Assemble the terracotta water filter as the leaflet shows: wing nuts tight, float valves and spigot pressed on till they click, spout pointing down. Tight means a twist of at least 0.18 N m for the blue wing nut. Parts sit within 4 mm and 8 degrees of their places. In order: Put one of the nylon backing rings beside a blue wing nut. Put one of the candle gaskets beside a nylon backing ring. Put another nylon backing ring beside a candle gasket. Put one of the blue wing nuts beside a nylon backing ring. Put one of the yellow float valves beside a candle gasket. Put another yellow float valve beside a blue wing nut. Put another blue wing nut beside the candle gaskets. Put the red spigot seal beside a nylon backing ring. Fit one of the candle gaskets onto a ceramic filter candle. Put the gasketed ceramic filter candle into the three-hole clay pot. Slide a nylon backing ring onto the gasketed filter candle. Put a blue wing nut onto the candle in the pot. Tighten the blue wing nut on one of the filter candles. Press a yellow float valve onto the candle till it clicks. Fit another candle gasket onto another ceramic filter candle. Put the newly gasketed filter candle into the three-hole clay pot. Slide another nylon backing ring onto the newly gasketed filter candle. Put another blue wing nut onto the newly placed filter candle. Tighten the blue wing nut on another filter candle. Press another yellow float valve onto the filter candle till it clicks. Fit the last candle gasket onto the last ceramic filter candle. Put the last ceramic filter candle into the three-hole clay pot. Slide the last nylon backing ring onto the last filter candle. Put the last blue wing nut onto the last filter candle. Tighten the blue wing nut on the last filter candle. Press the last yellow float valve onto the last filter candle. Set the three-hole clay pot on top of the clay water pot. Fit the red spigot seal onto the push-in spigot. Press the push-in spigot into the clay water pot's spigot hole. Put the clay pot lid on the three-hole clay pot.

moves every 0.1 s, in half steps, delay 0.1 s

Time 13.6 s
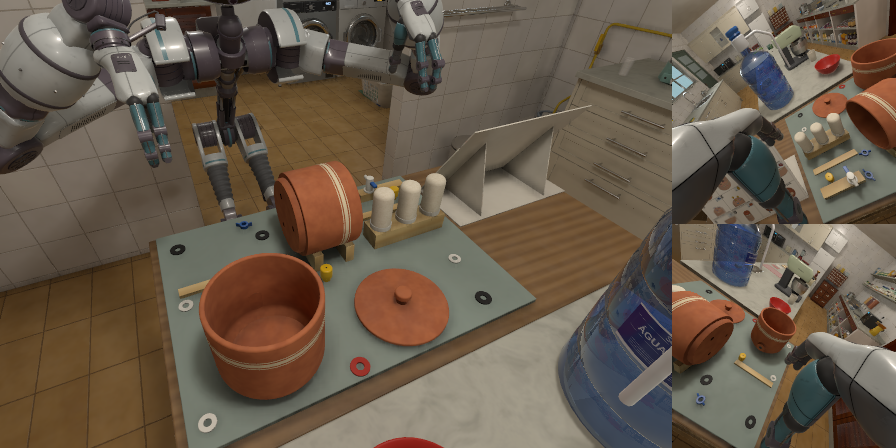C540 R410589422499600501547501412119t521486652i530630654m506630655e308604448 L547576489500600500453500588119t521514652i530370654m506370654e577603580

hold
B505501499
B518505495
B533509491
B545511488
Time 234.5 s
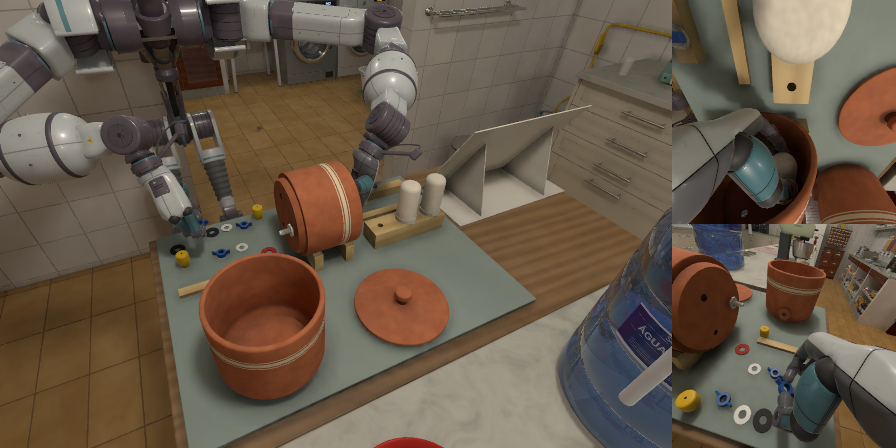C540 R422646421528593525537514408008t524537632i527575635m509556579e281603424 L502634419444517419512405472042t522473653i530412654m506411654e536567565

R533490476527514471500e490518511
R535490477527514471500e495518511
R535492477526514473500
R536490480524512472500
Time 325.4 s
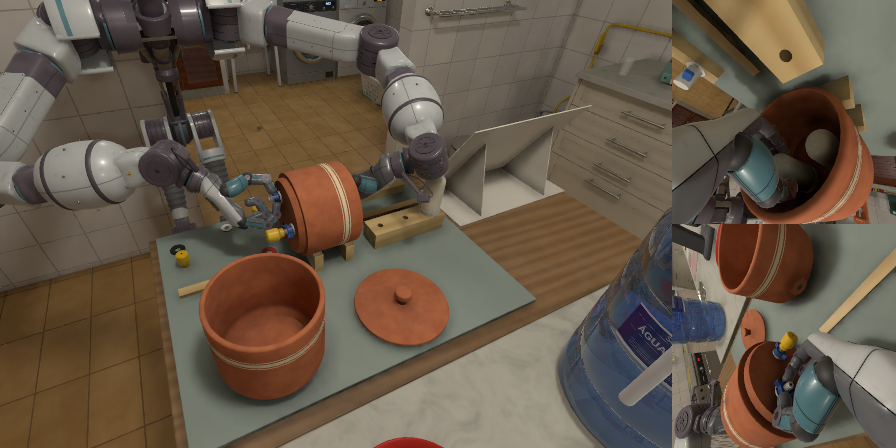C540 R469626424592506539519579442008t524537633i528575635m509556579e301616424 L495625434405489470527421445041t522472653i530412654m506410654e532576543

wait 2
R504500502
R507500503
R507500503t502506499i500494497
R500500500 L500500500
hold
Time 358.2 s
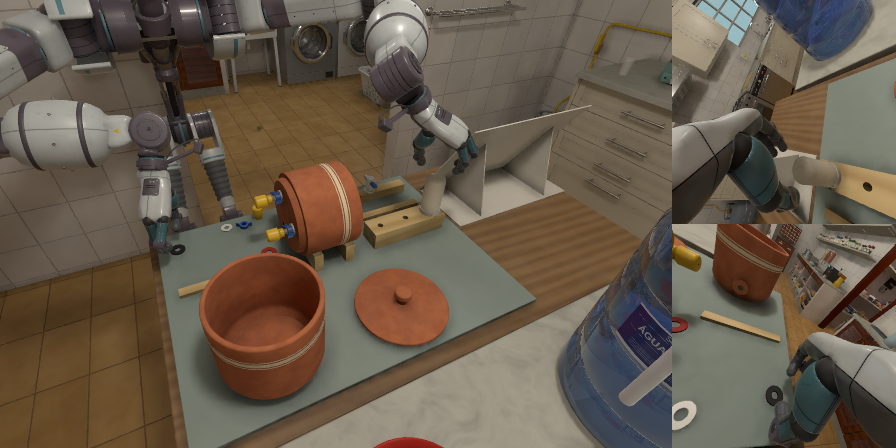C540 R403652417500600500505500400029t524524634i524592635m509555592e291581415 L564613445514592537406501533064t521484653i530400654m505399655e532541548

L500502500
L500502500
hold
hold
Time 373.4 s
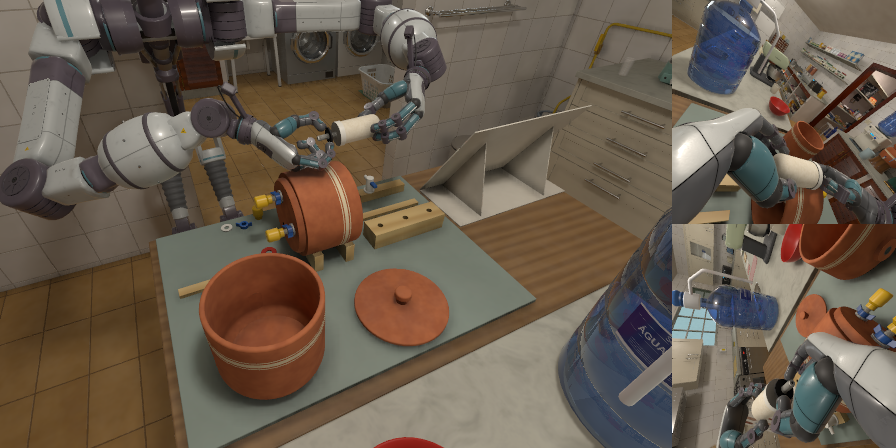C540 R498594440592491539536561429016t524532634i526581635m509555581e333623427 L522590450415539465458488590041t522472653i530412654m505410654e533563604

Rt500502499
Rt500501499i500498499
Rt500499500i500501500
hold
Ri500501500
Rt500497500i499504500m500499503
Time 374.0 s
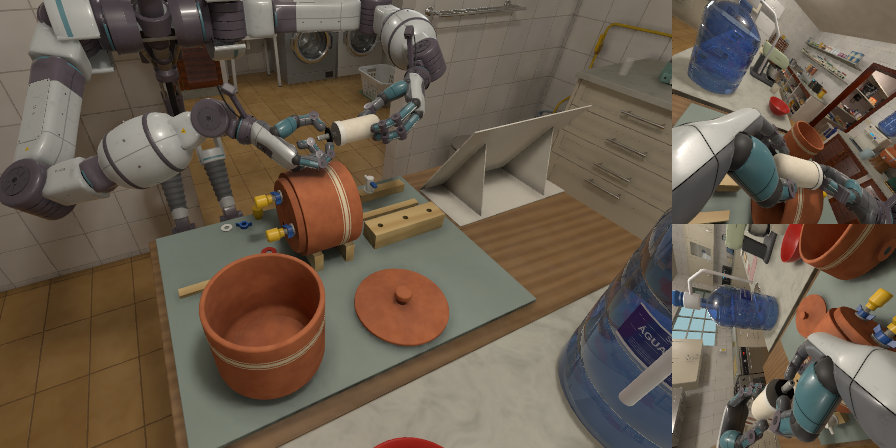C540 R498594440592491539536561429017t524532633i526582635m509555581e333623427 L522590450415539465458488590041t522472653i530412654m505410654e533563604

Rt500494500i499507500m500499507
Rt500495500i499507500m500500507
Rm500500507
Rm500500505
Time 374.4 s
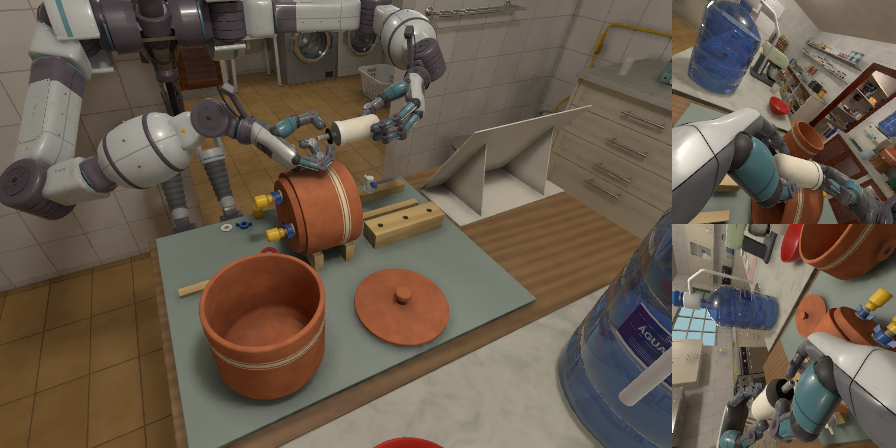C540 R498594440592491539536561429024t524526634i525588635m509554587e333623427 L522590450415539465458488590041t522472653i530412654m505410654e533563604

Rm500500504
hold
hold
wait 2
R489500495
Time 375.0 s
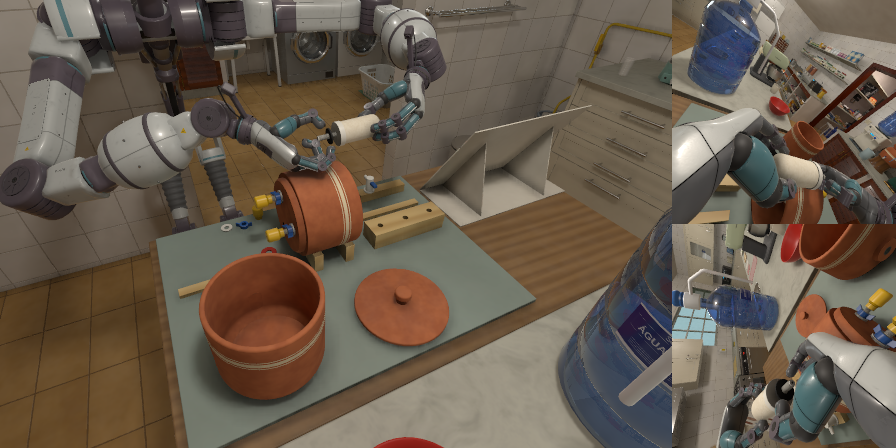C540 R498594440592491539536561429026t524526634i525590635m509555592e333623427 L522590450415539465458488590041t522472653i530412654m505410654e533563604

R472498489t500501500e469490492
R451494481496498503500i500499500
R437490479494498508500t501504499i501497499m500500498
R435490483487496518500t500501500i500499500m499500500 L508506506
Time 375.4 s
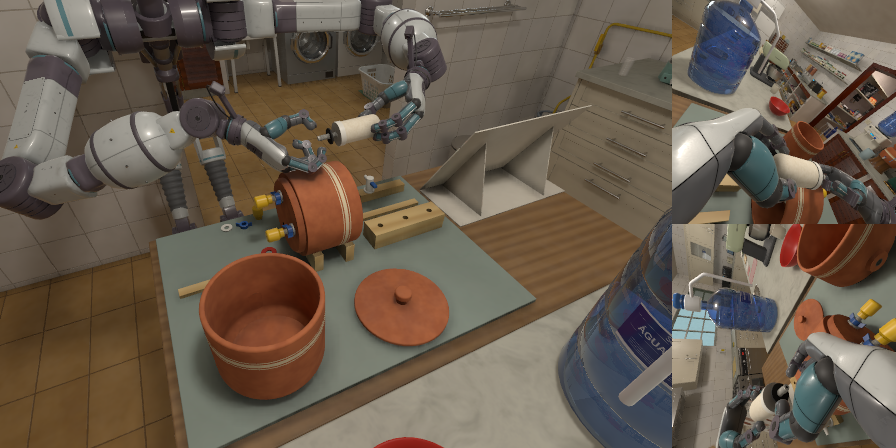C540 R491594437592493539535560429025t524527634i525590635m509555592e327621425 L522590450415539465458488590041t522472653i530412654m505410654e533563604

R443492493481494526500t500503499i500497499m500500499e452422462 L526518515501500498500
R452496499477492531500t500500501i500500501m500500502e463412461 L544530523
R454502503476492533500t501500500m500500501e469416468 L552536527501502498500
R454508503476492533500t500499500e475422473 L552542527502502496500
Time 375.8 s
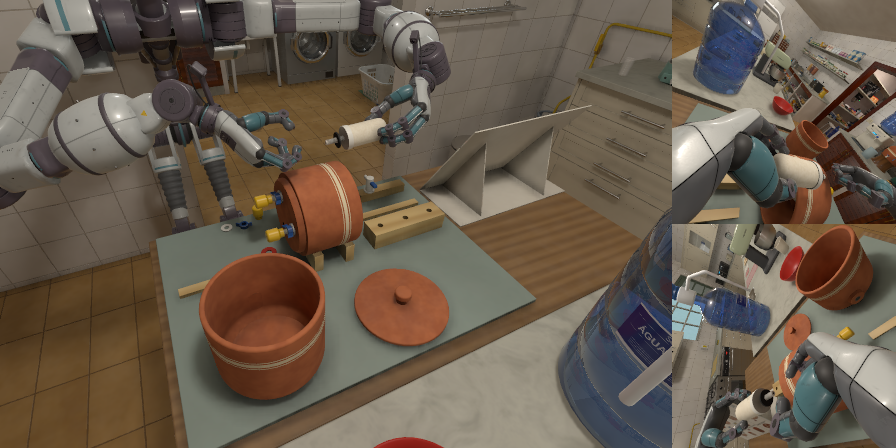C540 R479594435590514542528556422022t524529633i525587635m509554592e317609419 L528594453415540465457488590041t522472653i530412654m505410654e533563605

R453510502477492534500e478426476 L545544526t502474493
R451520501477492534500e482436482 L534552521502502496500
R452518504477492534500e487436485 L524556514501502494500
R454526505477492535500 L510564502503500495500
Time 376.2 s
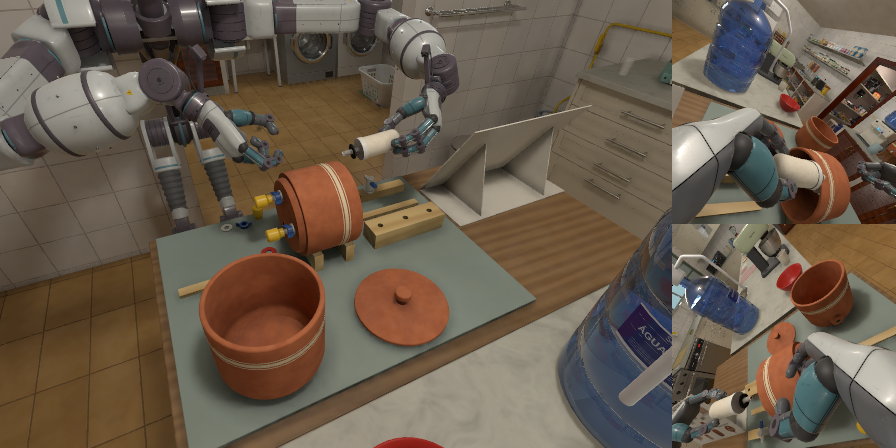C540 R469598436581540542520548415023t524528633i525588636m508554593e311595414 L536604458416543467459489590041t521472653i530412654m505410654e533565606

R456530504478492536500 L494566495503498495500
R458532504479492534500 L479564488503500495500e503500488
R460536505479492534500 L470560484503500495500
R460540505478492536500 L463554480
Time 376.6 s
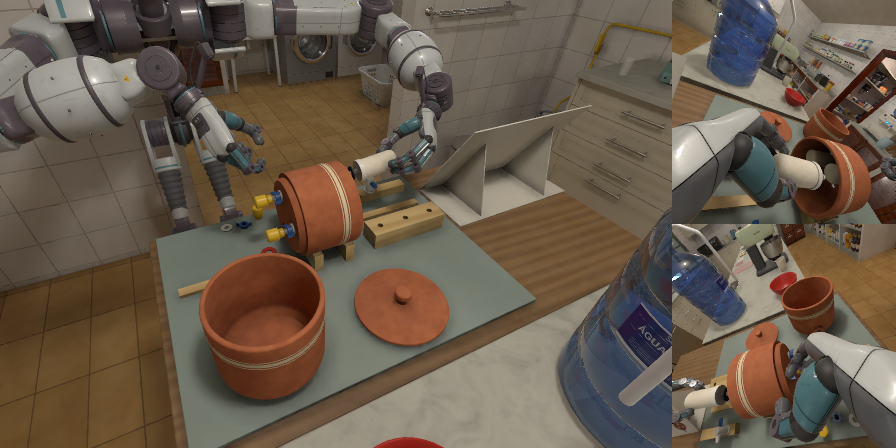C540 R459605436567564537514539409023t524528633i525588636m508554593e310585412 L535618457418547468458489590041t521472653i530412654m505410654e533566604

R460542505479492534500e514460493 L460556481501498498500
R462546506481492535500e514462493 L459550479
R464546505481492535500 L454548476
R465548503480492537500 L450542474e503522479
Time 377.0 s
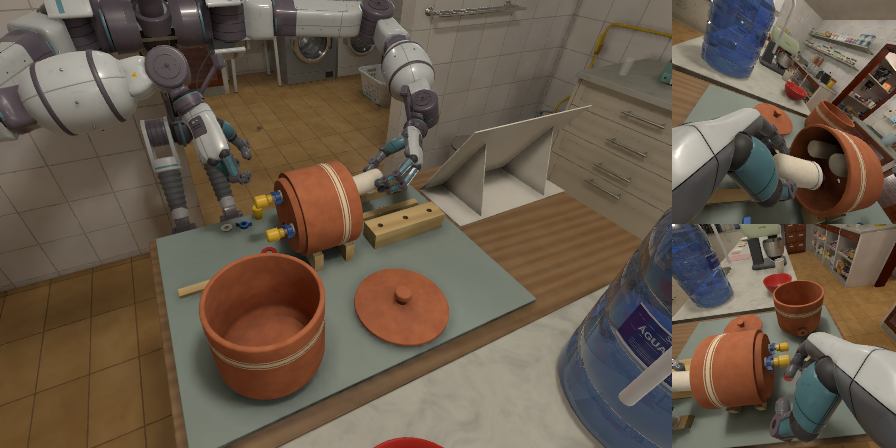C540 R450615437548583530511528405023t524528633i525588636m508554593e312578411 L526629452419548467457489590041t521472653i530412654m505410654e534567600

R465552503478492536500 L447538473499498502500e501530483
R467554504479492534500 L446532470499498506500e500538480
R468554507481492535500 L444528469498498510500e500540478
R467556504481492535500 L447530471498498513500e499540479
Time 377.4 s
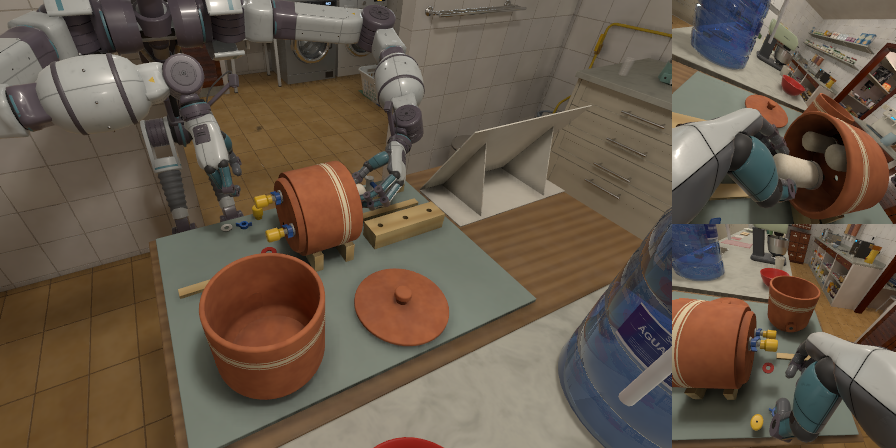C540 R442626437525595519511517402023t524528633i525588636m508554593e317573410 L516636446418546467457488589041t521472653i530412654m505410654e535573595

R468554502481490535500 L451528472498498513500e499540479
R468558502481492535500 L462524478497498512500e497538483
R469558505481492535500 L468518483496498509500e497532488
R473556505481492531500 L483508490497498505500e497520492
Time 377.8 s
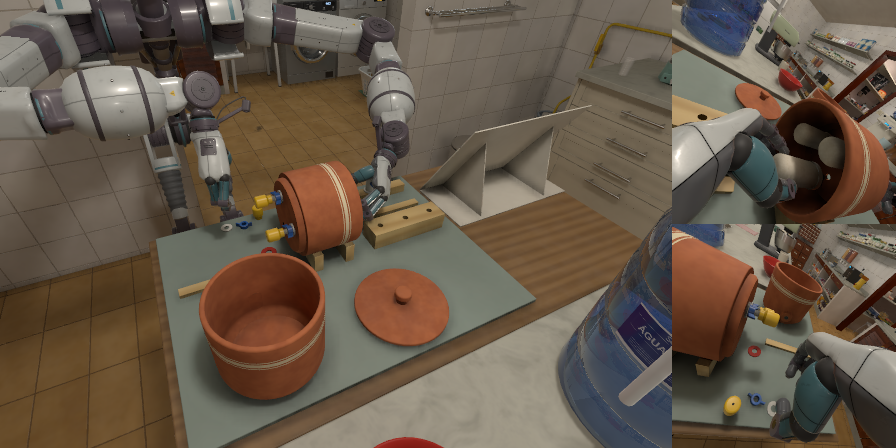C540 R434638437500600507514507401023t524528633i525588636m508554593e325571410 L506642441415538465457486589041t521472653i530412654m505410654e534581591

R478560505485494526500
R484554501490496517500
R493548501495498511500
R496532500e510512502
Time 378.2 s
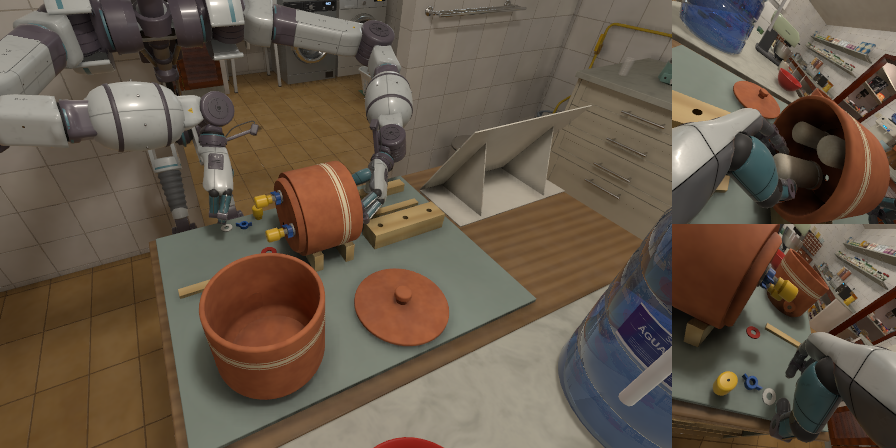C540 R429649437484599497518500402023t524528633i525588636m508554593e333573410 L505642440414537464457486589041t521472653i530412654m505410654e534583590

Re504502500
R500502500
hold
hold
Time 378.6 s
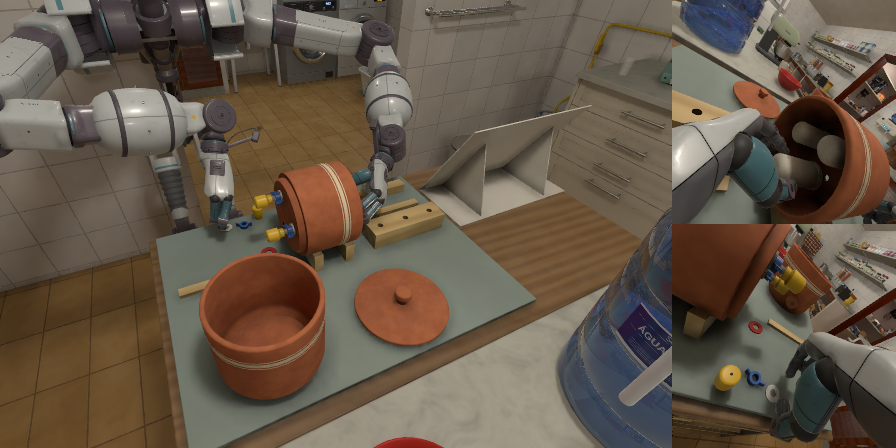C540 R429652437483598497518500402023t524528633i525588636m508554593e334574411 L505642440414537464457486589041t521472653i530412654m505410654e534584590

hold
R500502500
R501506503
R501510503
R503510504
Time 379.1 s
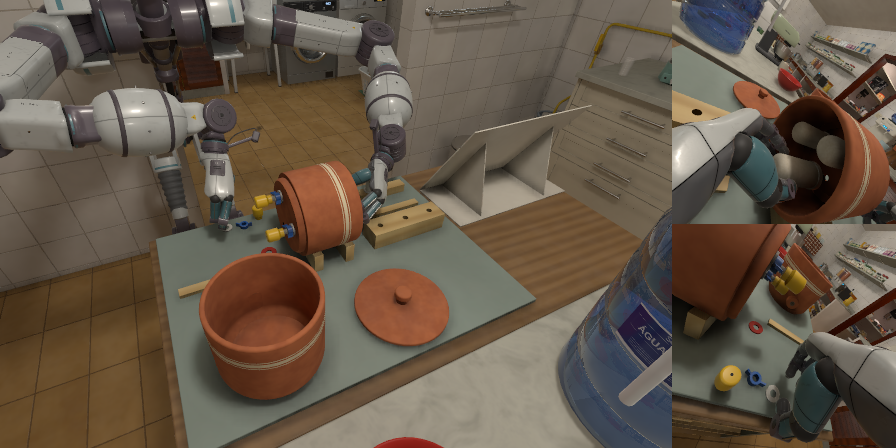C540 R429653437483598497518500402023t524528633i525588636m508554593e335575411 L505642440414537464457486589041t521472653i530412654m505410654e534583590

R504510502
R504510502
R501510503
R499510502
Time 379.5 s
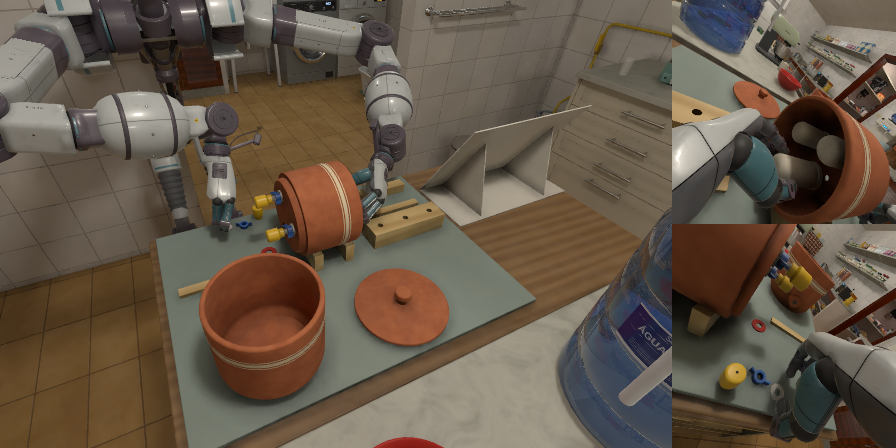C540 R429655438483598497518500402023t524528633i525588636m508554593e336576411 L505642440414537464457486589041t521472653i530412654m505410654e534584590

R500510500
R500510500
R500510500 Lt504474493i499518495m501509498
R500510500
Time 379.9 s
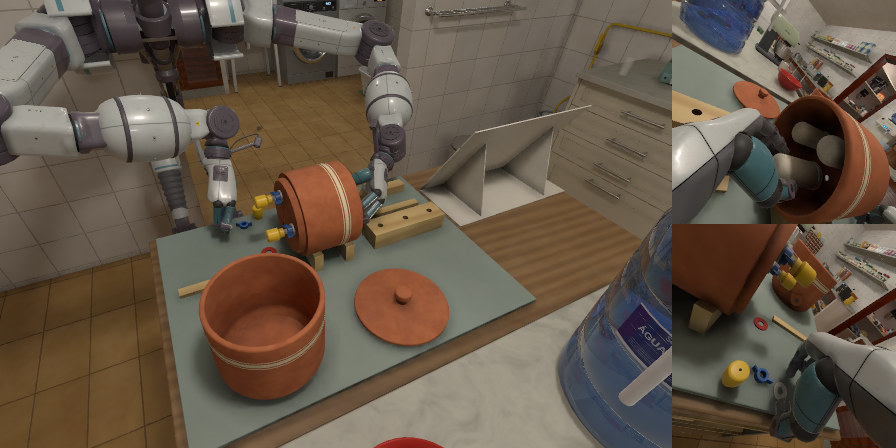C540 R429657438483598497518500402023t524528633i525588636m508554593e336578411 L505642440414537464457486589041t521472653i530412654m505410654e534583590

R500508500
R500508500
R500506500
R500506500
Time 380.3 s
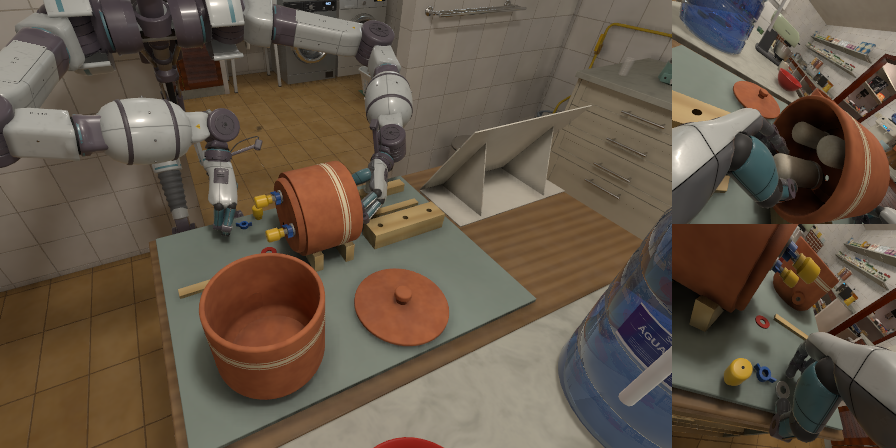C540 R429659438483598497518500402023t524528633i525588636m508554593e336579411 L505642440414537464457486589041t522472653i530412654m506410654e534583590

R500504500
R500504500e500496500
R500504500e500496500
R500504500e500498500
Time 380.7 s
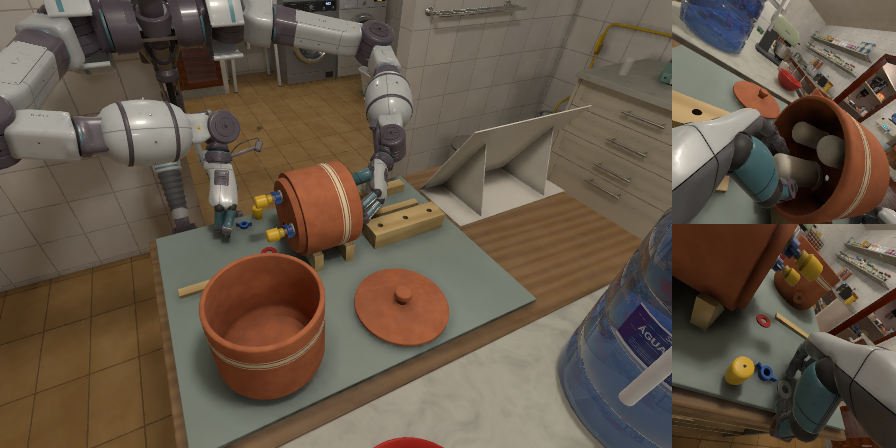C540 R429660438483598497518500402023t524528633i525588636m508554593e336579411 L505642440414537464457486589041t522472653i530412654m506410654e534583590

R497506501e500502500
R500500500
hold
hold
hold
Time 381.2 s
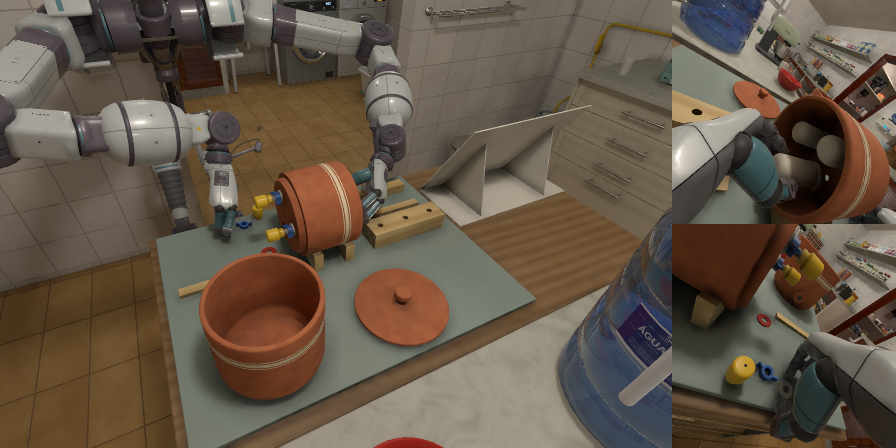C540 R430660438483598497518500402023t524528633i525588635m508554593e336579412 L505642440414537464457486589041t522472653i530412654m506410654e534583590

hold
Ri499501499
Rt500501500i499499499
Rt500504500i500495500
Rt500505500i500496500
Ri500496500
Ri501495500
Lt503473493
